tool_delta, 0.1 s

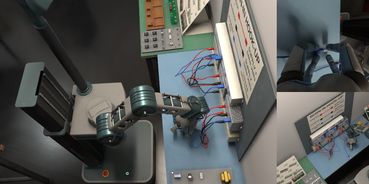R -5 1350 530, -36 93 5, -55 -26 79, 36, tips 0 -28 158, 27 0 157, 0 28 158, -28 0 158. Base. Camera 1377, -14 87 48, 99 16 0

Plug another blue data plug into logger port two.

R499497509501500500500i500500500m500500500r500500500
